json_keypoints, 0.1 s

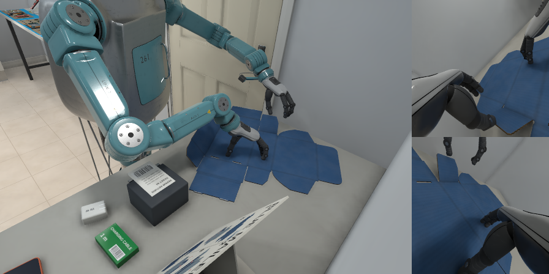R 496 -71 15, 4 1 -100, 96 26 4, 96, tips 15 -12 123, 21 106 124, 4 106 125. L 577 136 83, 24 -15 -96, -80 53 -28, 57, tips 15 -11 124, 21 -83 125, 4 -83 125. Base. Camera 550 -751 555, -23 78 -58, 95 30 3
{"right": {"points": [491.9, -72.4, 134.7, 440.1, -86.1, 12.6, 552.0, -55.9, 16.9], "thumb": [15.2, -12.4, 122.8], "index": [21.3, 106.0, 123.7], "middle": [3.9, 106.3, 125.3]}, "left": {"points": [548.0, 153.6, 198.5, 546.2, 156.3, 72.5, 607.9, 115.9, 94.3], "thumb": [15.5, -11.1, 124.2], "index": [21.0, -82.6, 125.5], "middle": [4.2, -83.4, 124.8]}, "base": [0.0, 0.0, 0.000]}

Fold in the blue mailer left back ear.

{"right": {"points": [490.4, -74.9, 121.7, 440.2, -87.4, 0.6, 545.3, -60.4, 2.8], "thumb": [20.8, -5.7, 124.8], "index": [21.3, 106.1, 123.7], "middle": [2.3, 98.2, 127.3]}, "left": {"points": [549.4, 181.1, 191.3, 550.2, 181.2, 66.2, 607.1, 144.5, 86.6], "thumb": [22.2, -17.6, 124.0], "index": [21.0, -82.8, 125.5], "middle": [4.2, -83.7, 125.3]}, "base": [0.1, 0.1, 0.000]}
